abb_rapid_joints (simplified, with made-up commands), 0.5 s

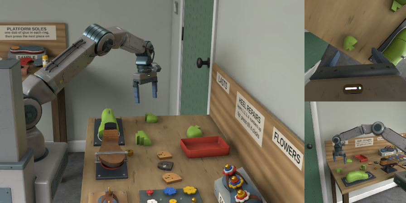R joints 48 54 23 60 -26 71 -71, 572 -414 117, -7 -7 -100, -72 69 1, 102. Torso joints 485. Base. Camera -1253 -422 709, 95 -1 -32, 0 -100 2
MoveAbsJ [48.2,54.2,23.3,60.1,-25.6,71.4,-71.2], v10, fine, tool0;
g_MoveTo 102.2;
Set_torso [485.0];
Set_base [0.0,0.0,0.0];

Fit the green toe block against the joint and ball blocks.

MoveAbsJ [52.0,61.5,29.9,54.2,-28.0,69.9,-102.2], v100, fine, tool0;
